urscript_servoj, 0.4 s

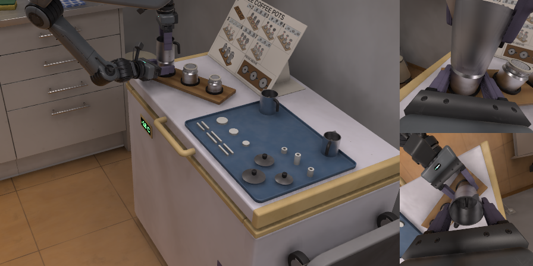R joints 79 -4 -116 70 -63 -2 -134, 450 45 145, 0 0 -100, 86 51 0, 69. L joints 22 24 -99 66 52 -2 -128, 447 48 48, 84 -50 -22, -51 -86 0, 66. Torso joints 613. Base. Camera -1231 -519 951, 80 20 -57, 26 -97 3
servoj([1.3822, -0.0746, -2.0276, 1.2246, -1.0948, -0.0370, -2.3430]) # right
rq_move(67) # right
servoj([0.3862, 0.4168, -1.7297, 1.1510, 0.9117, -0.0297, -2.2282]) # left
rq_move(76) # left
set_torso([0.613])
set_base([0.000, 0.000, 0.0000])

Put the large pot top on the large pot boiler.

servoj([1.2679, -0.0353, -1.8370, 1.1720, -1.2239, -0.1819, -1.5450]) # right
rq_move(98) # right
servoj([0.3867, 0.4172, -1.7296, 1.1518, 0.9117, -0.0310, -2.2281]) # left
rq_move(103) # left
